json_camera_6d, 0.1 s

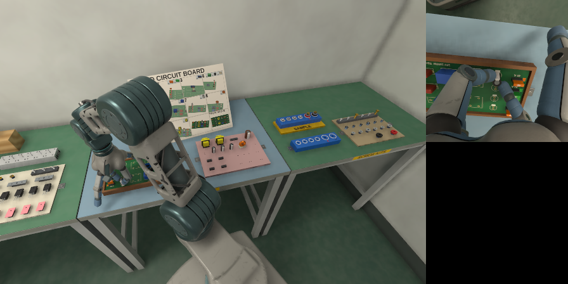R -339 137 750, 0 70 71, -91 -30 29, 12, tips 0 -15 158, 107 0 151, 0 16 158, -107 0 151. Base. Head -37 45. Camera 1435, 0 -70 -71
{"arm": {"position": [-0.339, 0.137, 0.750], "rotation": [-0.418, 0.649, -0.636, -0.908, -0.299, 0.293], "gripper": 0.012, "thumb": [0.000, -0.015, 0.158], "index": [0.107, 0.000, 0.151], "middle": [0.000, 0.016, 0.158], "ring": [-0.107, 0.000, 0.151]}, "base": [0.000, 0.000, 0.000], "head": [-0.644, 0.793]}

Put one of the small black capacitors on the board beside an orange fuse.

{"arm": {"position": [-0.339, 0.136, 0.750], "rotation": [-0.419, 0.649, -0.635, -0.908, -0.300, 0.293], "gripper": 0.010, "thumb": [0.000, -0.016, 0.158], "index": [0.107, 0.000, 0.151], "middle": [0.000, 0.016, 0.158], "ring": [-0.107, 0.000, 0.150]}, "base": [0.000, 0.000, 0.000], "head": [-0.642, 0.793]}
